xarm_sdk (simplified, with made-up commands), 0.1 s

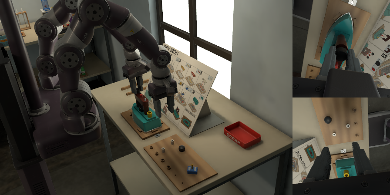R 358 -263 1008, 1 0 -100, -100 0 -1, 44. L 368 1 981, 0 0 -100, 99 16 0, 24. Base. Camera -113 -1151 1664, 36 79 -51, 88 -46 -10
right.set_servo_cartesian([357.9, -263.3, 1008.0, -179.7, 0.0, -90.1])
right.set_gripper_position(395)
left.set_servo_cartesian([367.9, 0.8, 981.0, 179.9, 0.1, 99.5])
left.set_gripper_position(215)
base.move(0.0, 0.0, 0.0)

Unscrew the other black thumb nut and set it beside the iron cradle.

right.set_servo_cartesian([358.0, -259.6, 1008.0, -179.7, 0.0, -90.1])
left.set_servo_cartesian([368.1, 1.3, 985.1, 179.9, 0.1, 99.2])
left.set_gripper_position(0)
base.move(0.1, 0.0, 0.0)
